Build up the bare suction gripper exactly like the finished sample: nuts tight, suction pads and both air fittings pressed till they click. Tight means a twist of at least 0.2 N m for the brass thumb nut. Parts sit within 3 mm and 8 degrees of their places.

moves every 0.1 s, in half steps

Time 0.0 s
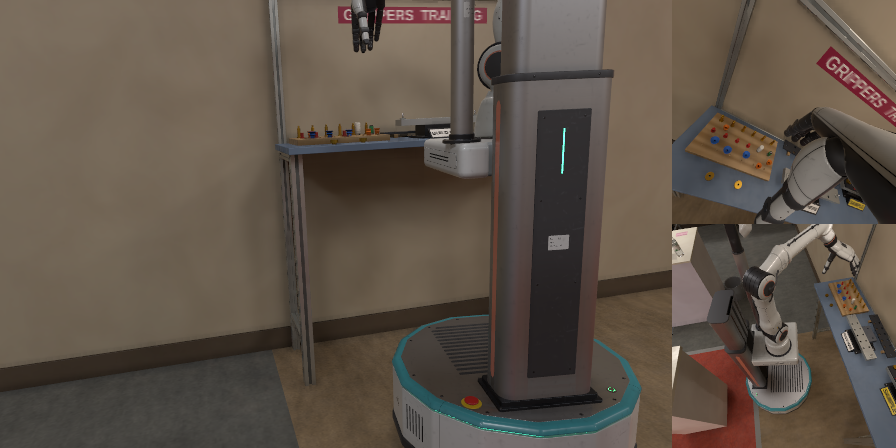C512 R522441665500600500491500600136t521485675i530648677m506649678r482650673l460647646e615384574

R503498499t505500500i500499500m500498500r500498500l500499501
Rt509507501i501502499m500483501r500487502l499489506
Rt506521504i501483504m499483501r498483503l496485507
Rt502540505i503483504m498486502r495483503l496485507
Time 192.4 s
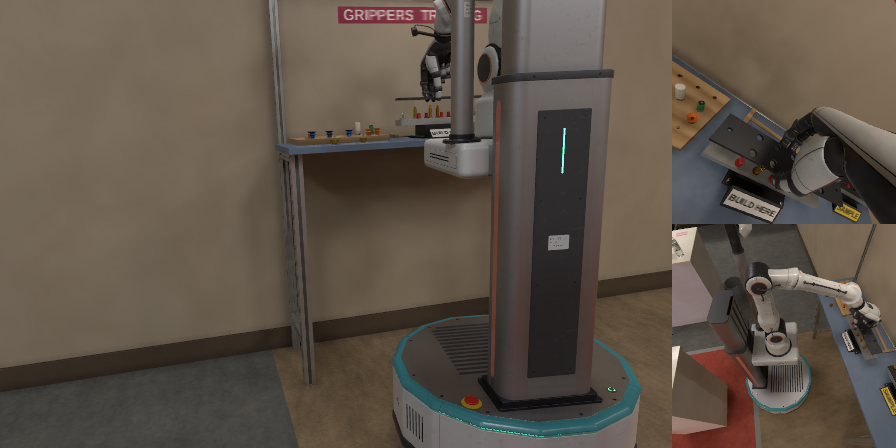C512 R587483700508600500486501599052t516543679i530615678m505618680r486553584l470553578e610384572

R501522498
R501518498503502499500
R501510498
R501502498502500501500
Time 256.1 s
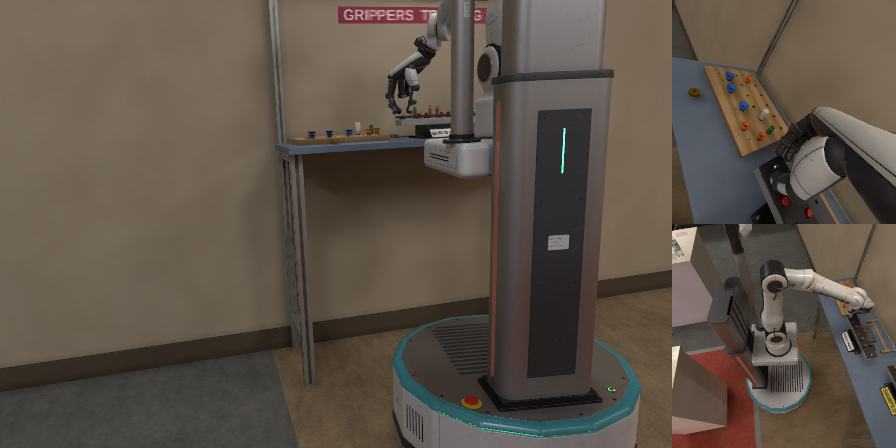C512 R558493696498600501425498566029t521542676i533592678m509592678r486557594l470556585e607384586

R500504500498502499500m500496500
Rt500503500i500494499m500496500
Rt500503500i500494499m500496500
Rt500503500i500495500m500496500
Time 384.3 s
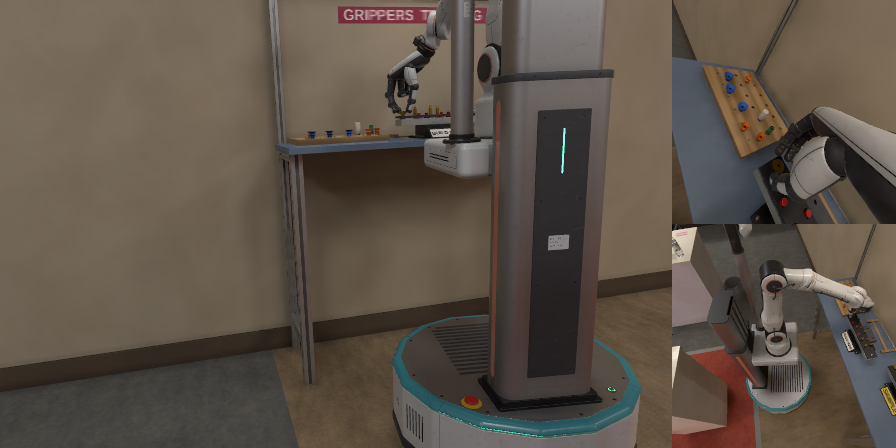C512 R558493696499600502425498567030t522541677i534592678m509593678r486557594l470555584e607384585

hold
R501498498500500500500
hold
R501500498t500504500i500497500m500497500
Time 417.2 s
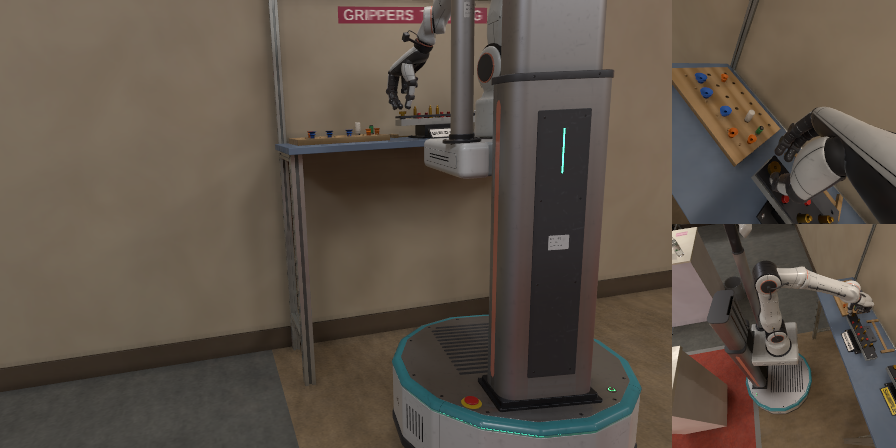C512 R558489696499600502442498581030t521541677i534592678m509592678r486557594l469556585e608383580

R501500498499478502500
R503502499500474500500
R503504499500470500500
R503514499499478502500
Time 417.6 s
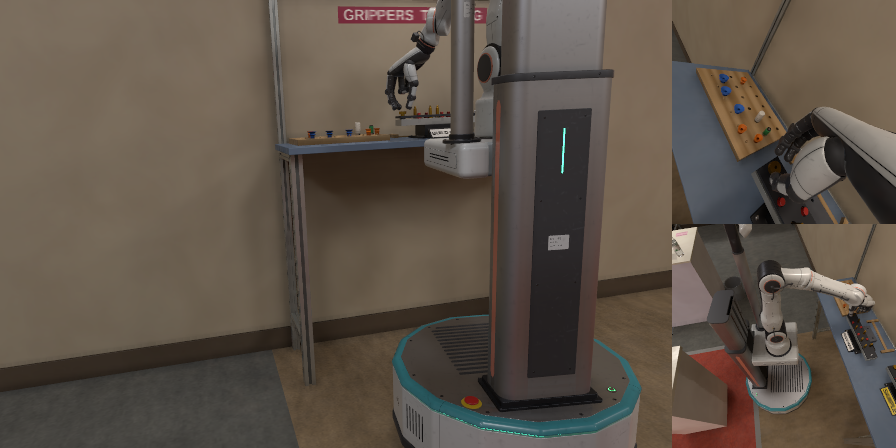C512 R558490696499600501427498568030t521541677i534592678m509592678r486557594l469556585e608384584

R501526498499490502500
R503520499
hold
R501498498500500500500
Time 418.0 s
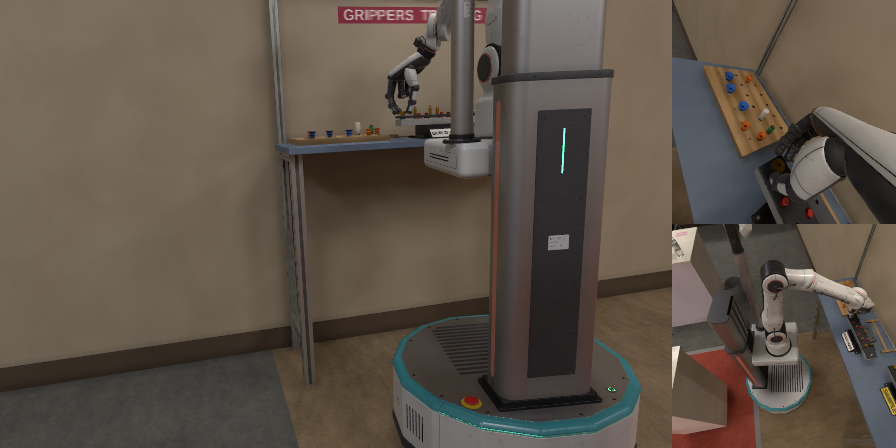C512 R558493696499600501425498566030t521541677i534592678m509592678r486557594l469556585e607384586

hold
R501500498t500503500i500496500m500498500
Rt500505500i500494500m500496500
R501502498i500494500m500496500
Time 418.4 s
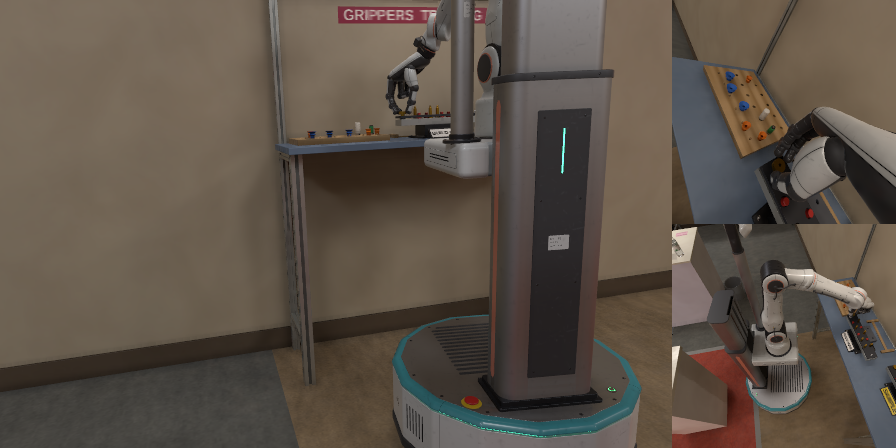C512 R558493696499600501425499566024t521544677i534588678m509589678r486557594l469556585e607384587

R501502498t500504500i500494500m500495500
Rt500499500i500494500m500495500
Ri500494500m500495500
R501498498502502501500i500499499m500495500
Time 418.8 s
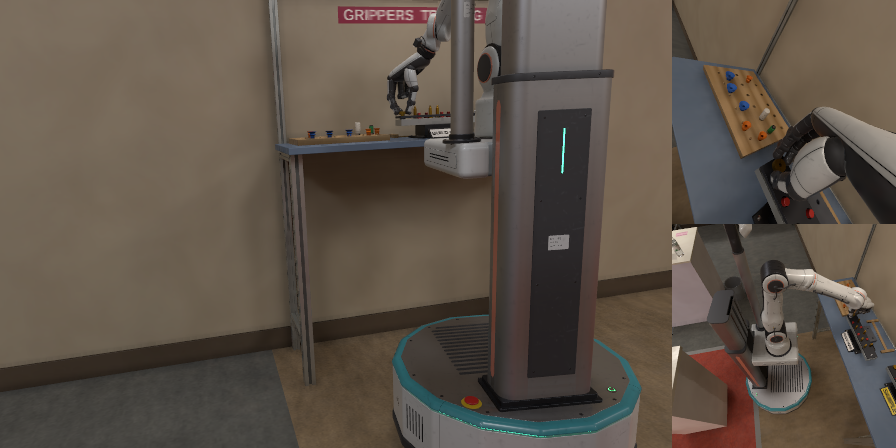C512 R558494696499600501425498566019t521543677i534583679m509584678r486557594l469556585e607384587

R501500498500516500500t501508498i499495498m500498499r500500499l501500499
R501500498500530500500t502523493i497488495m500492495r500500496l501501497
R503500499501536498500t504536487i496482493m499485492l501501496
R503498499501538498500t505539485i496480493m499483492r500500496
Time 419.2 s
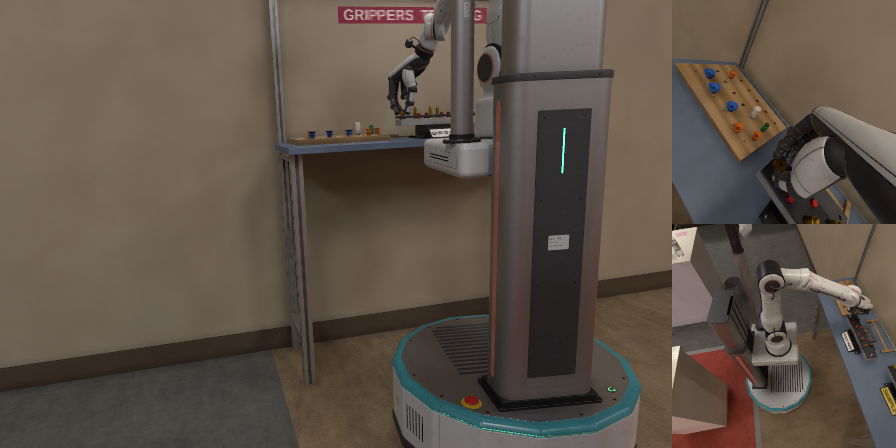C512 R558494696499600501442499581014t519547676i534582678m509583677r486557591l470556582e607383583

R502498501500534500500i496480492r500500496l501501496
R502498501502530501500t507536485r500500496
R500498500503530499500t508537485r500500496l501501497
R500498500501530498500r500501496l500501497
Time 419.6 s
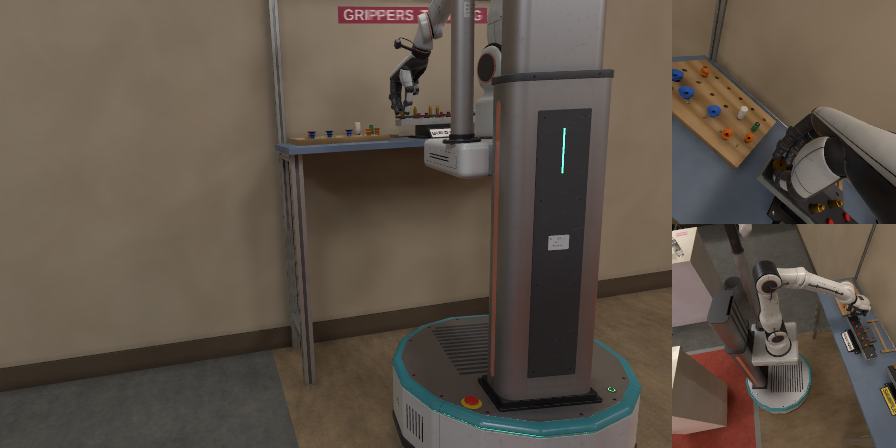C512 R558494696499600502462498593013t518547676i535581678m509583677r486557586l470557578e608383580

R500498500501530498500
R502498501500530500500t510537485r500501496l500501497
R502498501500532500500
R502500501499534497500r499501497l500501497
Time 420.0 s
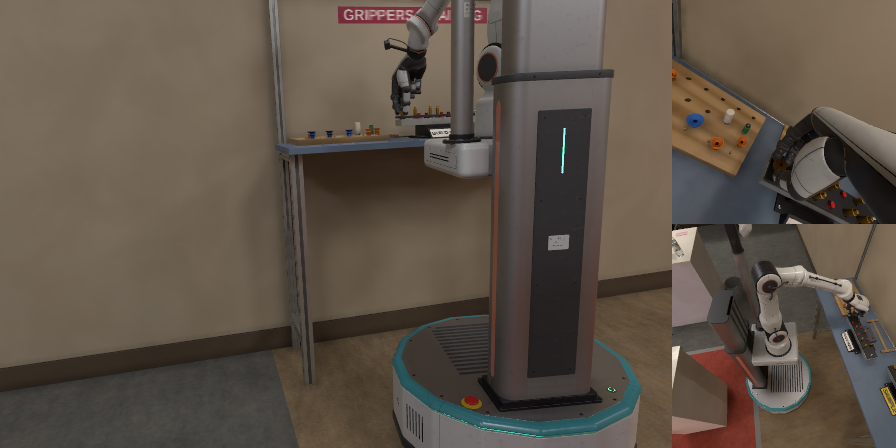C512 R558494696499600502485498599013t518547676i535581678m509583677r486558582l470559574e608383579

R502500501499536497500
R504498502501538498500t511537485r499502498
R504498502500540500500
R504498502498540499500
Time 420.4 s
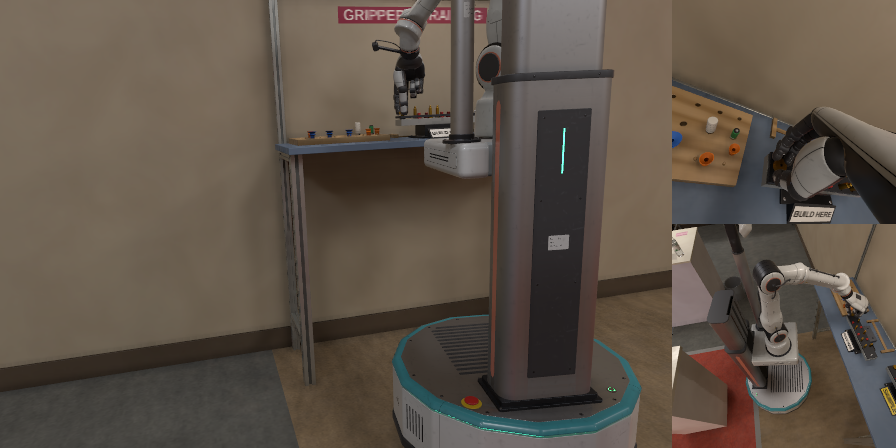C512 R557494696499600502512498599013t518547676i535580677m509583677r486560580l469559573e607383581

R504498500499540497500t512537485r500502499
R504498500499532497500
hold
hold
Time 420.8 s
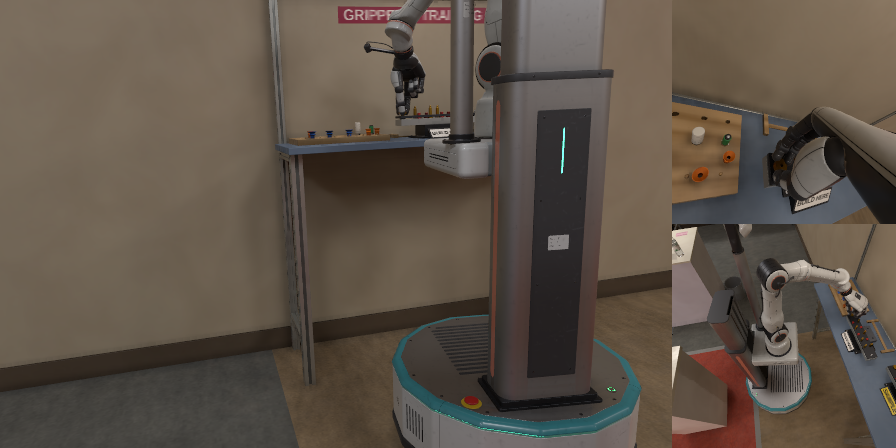C512 R557494696501600502529498596013t518547676i535579677m509584677r486561580l469559573e604384585

R506498501500502500500
Rt513537485m499482491
hold
Rt514538484
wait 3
R503498499500500500500
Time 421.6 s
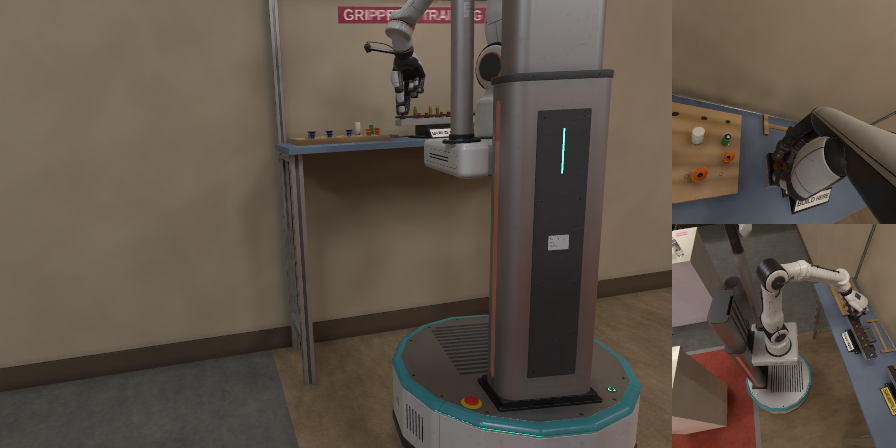C512 R557494696500600502529498596013t518547676i535579677m509584677r486561580l469559573e604384585

Rt515538484m498482491
hold
hold
Rt508523492i497489496m500489495
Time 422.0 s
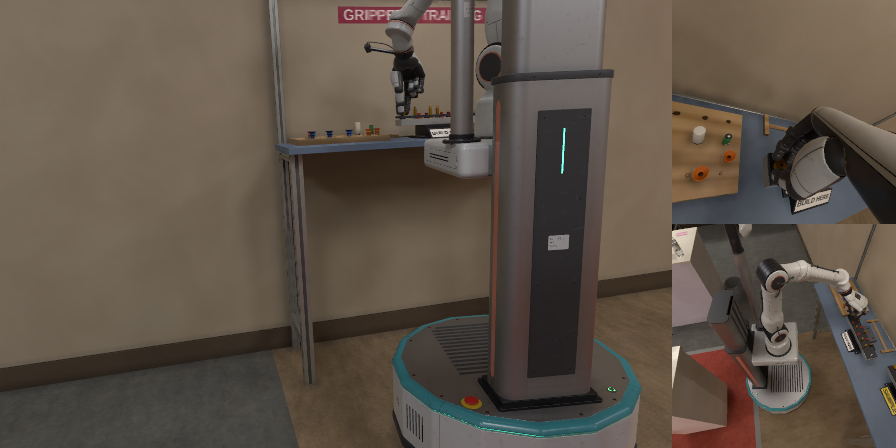C512 R557494696501600502528498596013t521547676i535579677m508584677r486561580l469559573e605384584

Rt500504499i499498499m501498499
Rt498499500i500501500m501501500
Rt499499500i500502500m500502500
Rt500499500i500502500m500502500
Rt500499500i500502500m500502500
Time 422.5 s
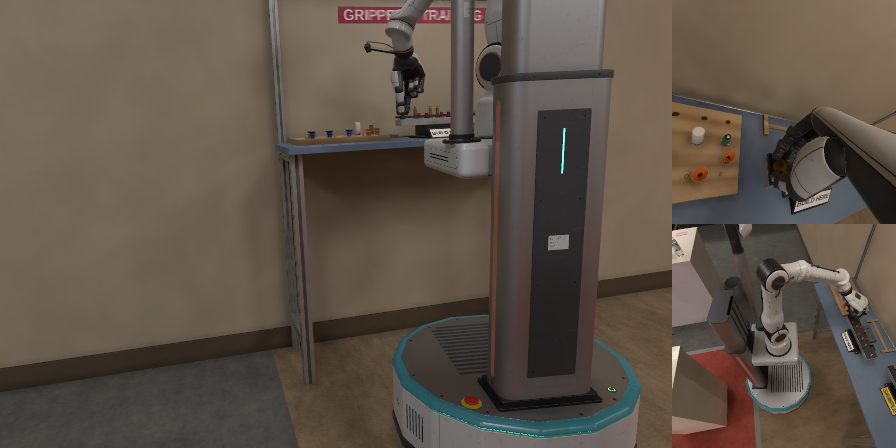C512 R557494696500600502529498596019t520544676i535582678m509586678r486561580l469559573e605384585

Rt500494500i500510500m500507500r500498503l500498503
Rt501493500i500512500r500499505l501497504
Rt501495500i499510500r500495507l501496506
Rt501500500i499503500r500498508l501498507
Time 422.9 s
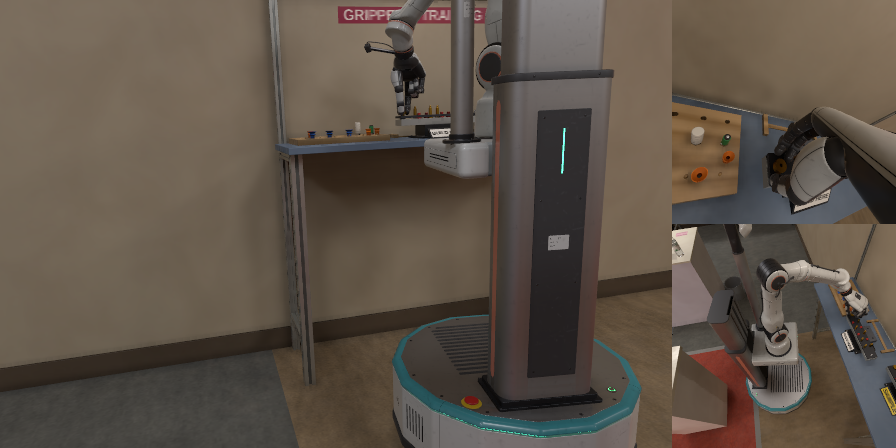C512 R558494696501600502529498596034t521538676i535593678m509593678r486559584l469556577e605384585

R503496499r500500506
R503488499500502500500r500501505l500501504
R504480500r500500503l501500503
R503472499r500500503
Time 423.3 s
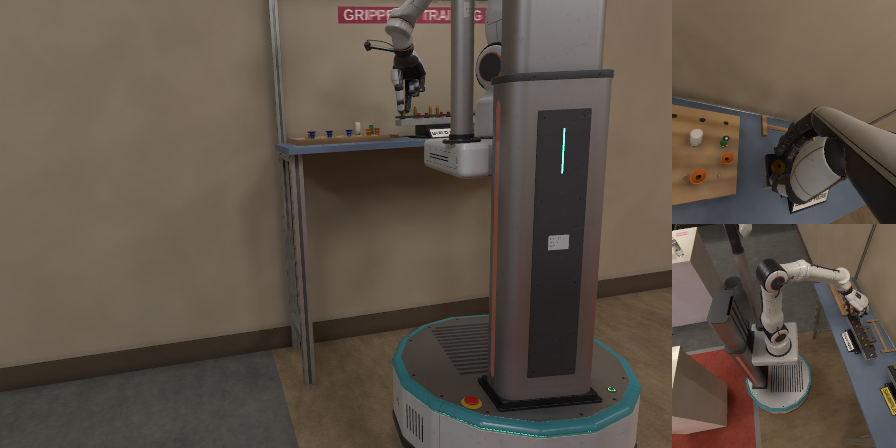C512 R558492696501600502530498595032t521539676i534593678m509593678r486558592l470556583e605384584

R503472499r500500502
Rl500500501
hold
hold
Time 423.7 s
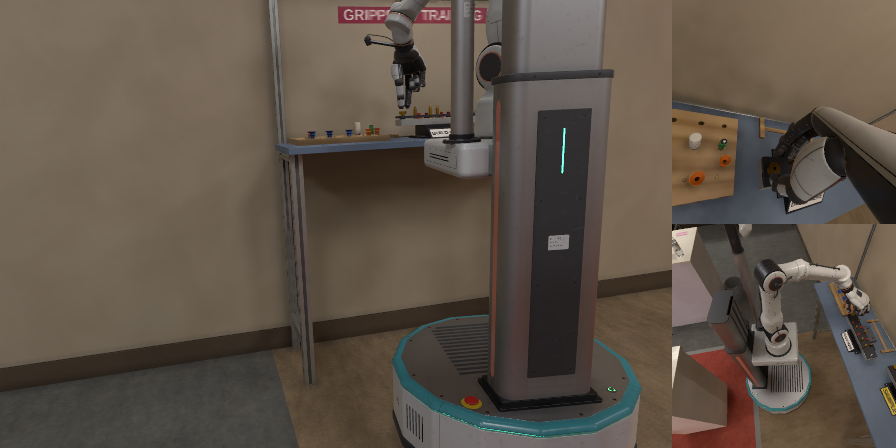C512 R558488696501600502530498595032t521539676i534593678m509593678r486558594l470555585e606384583

hold
R501480498
R506462497
R533456486500490500500
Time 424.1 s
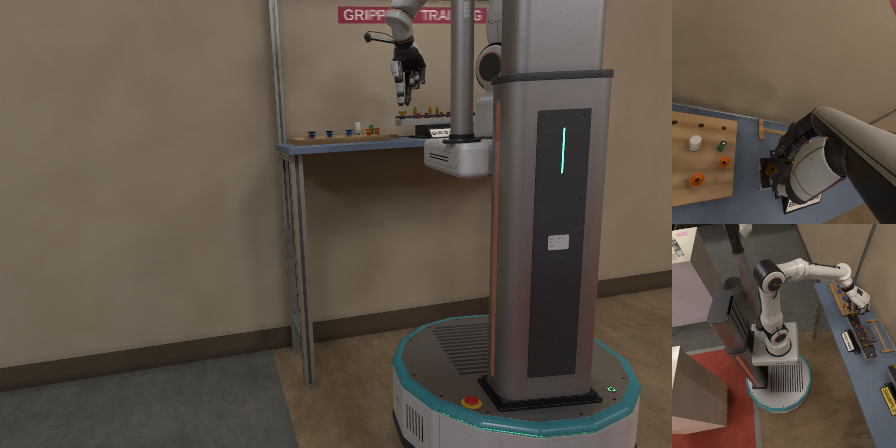C512 R558484696501600502530498595032t521539676i534593678m509593678r486558594l470555585e607383581

R560464473498478499500
R583486463499470502500
R592508459499466502500
R584518461500470500500
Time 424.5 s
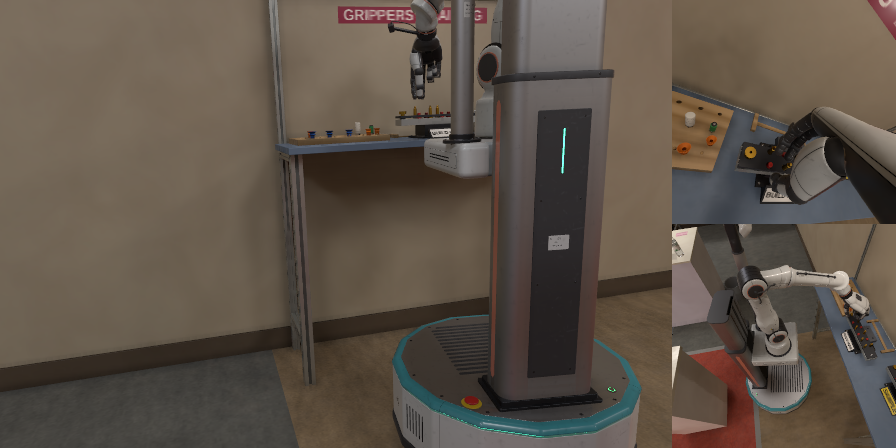C512 R574481689500600501509499600032t521540676i534593678m509593678r486558594l470555585e615385564

R572518466500476500500
R565516471498478499500
R562516474499478497500
R556514475501480498500
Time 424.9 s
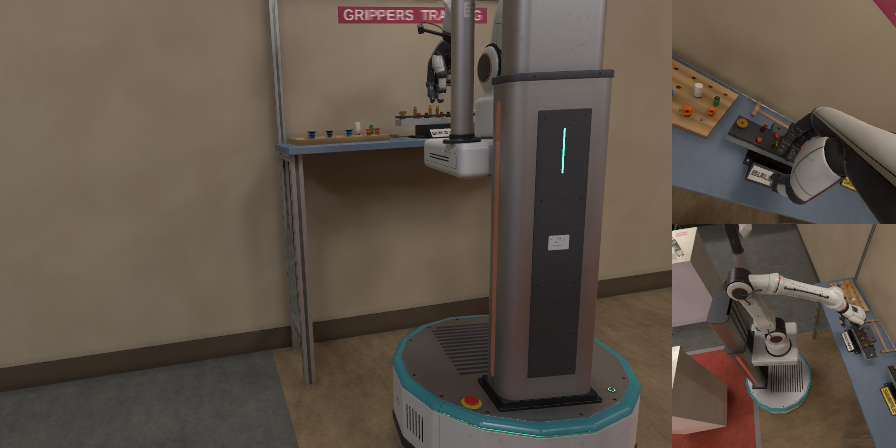C512 R589485683500600501491499600032t521540676i534593678m509593678r486558594l470555585e613387553

R553514476498482499500
R556514475498480499500
R556514475498480499500
R556516475498480499500
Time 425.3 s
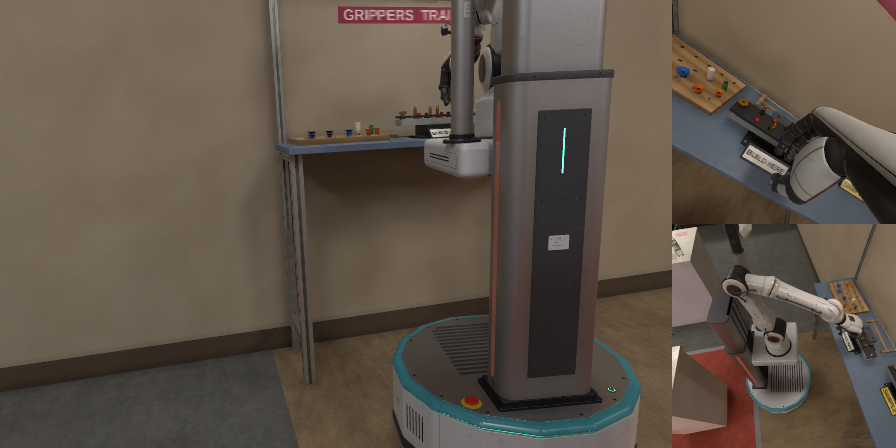C512 R600488677500600501476499597032t521540676i534593678m509593678r486558594l470555585e607388549

R556514475498480499500
R562516474498478499500
R568518470498476499500
R574522467498472499500
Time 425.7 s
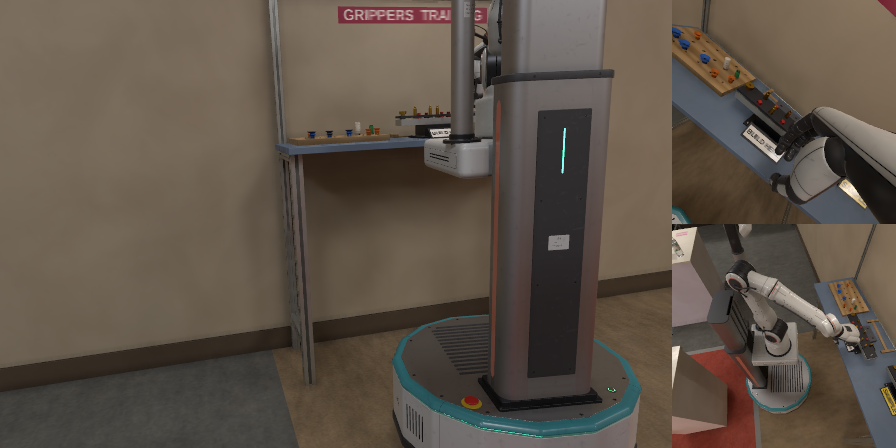C512 R614492672499600501461499592032t521540676i534593678m509593678r486558594l470555585e600387554

R583524463498468499500
R592528459496466498500
R595530458496464498500
R595534458495464497500
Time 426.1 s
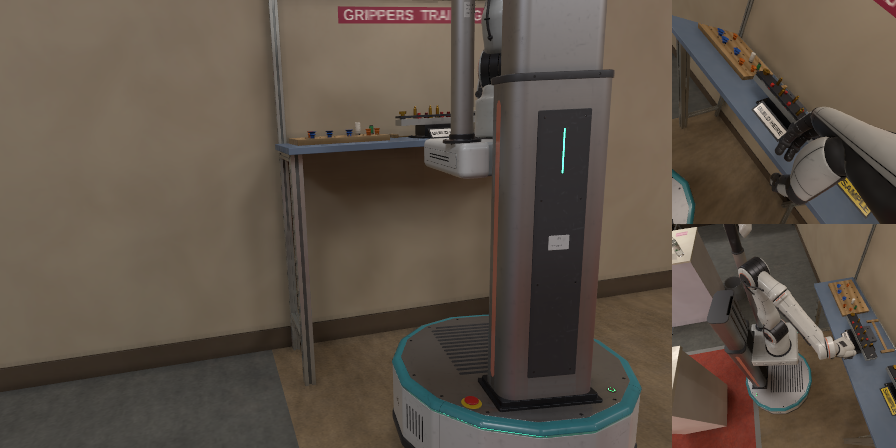C512 R633497664499600502439498579032t521540676i534593678m509593678r486558594l470555585e601384568

R587542460495468497500
R572550466494472499500
R546548477494482499500
R520538488495492497500
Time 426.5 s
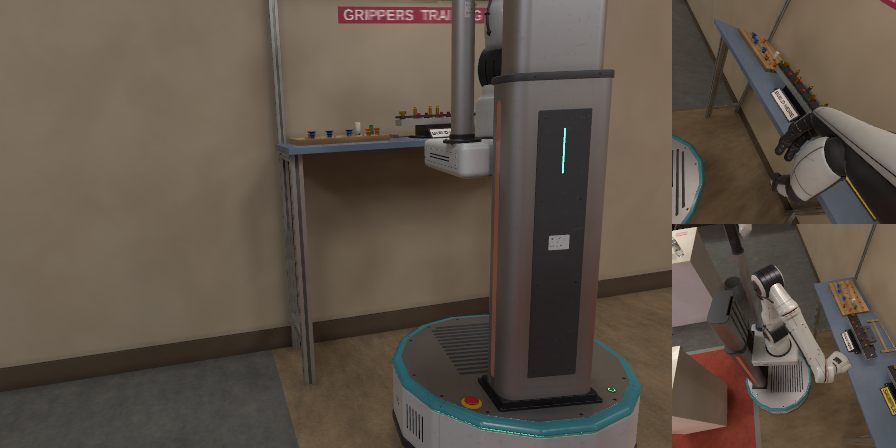C512 R648506657498600501425498566032t521540676i534593677m509593678r486558594l470555585e614384582

R506520494
hold
R500500500
hold
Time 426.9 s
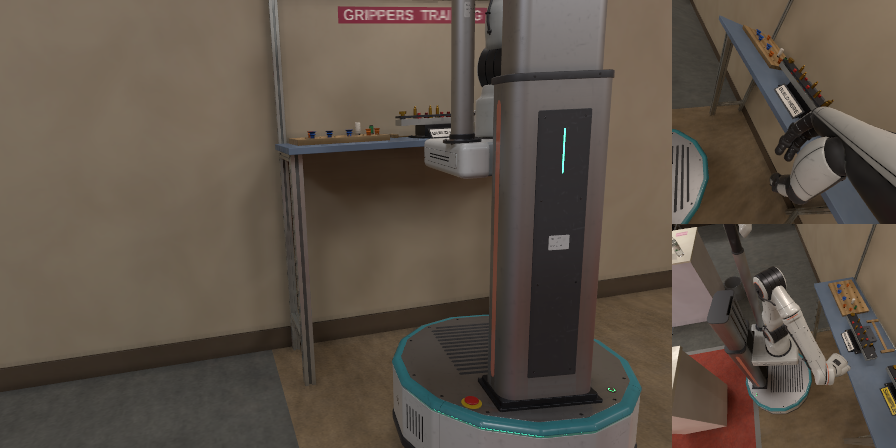C512 R649509657500600500424500565032t521540676i534593677m509593678r486558594l470555585e615384584

R496496503
R488482510498496499500
R478464520499492497500
R466442534499488497500
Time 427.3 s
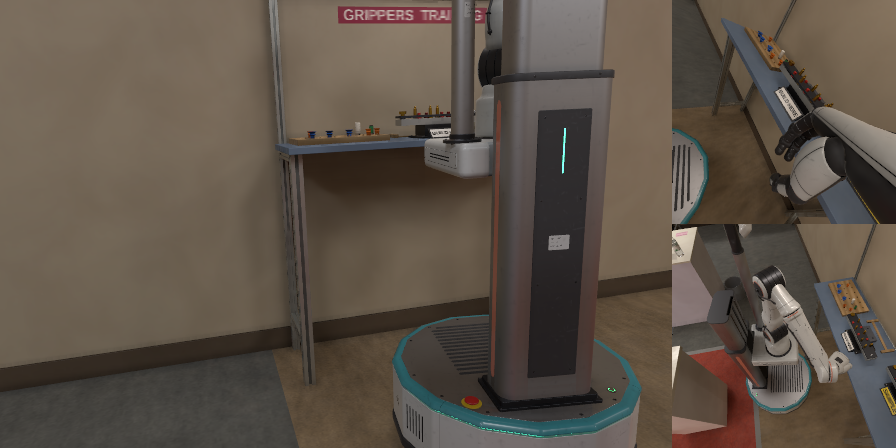C512 R647505659501600499423501563032t521540676i534593677m509593678r486558594l470555585e613384582

R452428543498486499500
R443424547498484499500
R436426548499482497500
R428430546499480497500
